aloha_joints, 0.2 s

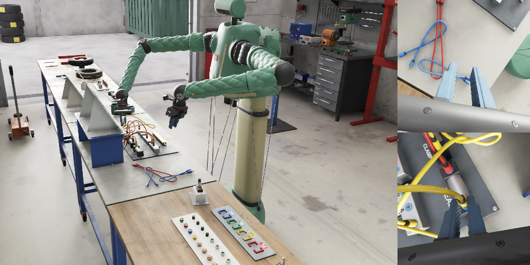R joints 81 50 -115 99 111 -25 -47, 765 -180 904, 16 62 -77, 97 -26 0, 11. L joints 106 77 -120 117 97 -59 -33, 655 417 1095, 12 -31 -94, -93 -36 0, 21. Torso joints 848. Base. Camera 1396 2229 1866, -41 -83 -38, -90 43 2
[1.850, 1.338, -2.090, 2.042, 1.698, -1.027, -0.580, 0.19, 1.421, 0.868, -2.009, 1.727, 1.942, -0.441, -0.827, 0.10, 0.848, 0.000, 0.000, 0.000]

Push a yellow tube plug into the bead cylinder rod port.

[1.850, 1.337, -2.090, 2.042, 1.699, -1.027, -0.580, 0.19, 1.408, 0.865, -2.007, 1.718, 1.939, -0.434, -0.828, 0.00, 0.848, 0.000, 0.000, 0.000]
